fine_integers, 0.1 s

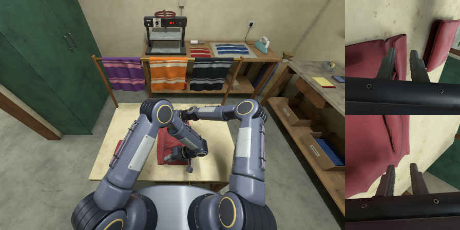R 625 16 873, 35 66 -66, 1 71 71, 24. L 333 23 865, 1 71 -70, 1 70 71, 24. Base. Head 0 50. Camera 51 -1 1601, 64 0 -77, 0 -100 0
62540,1575,87266,2059,25928,10701,2370,33289,2322,86467,164,28943,12055,2363,0,0,0,3,8716

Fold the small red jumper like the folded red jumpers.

62268,-1066,88115,1953,26327,10193,2670,33587,2892,87254,167,29250,11308,2663,-9,2,1,16,8714
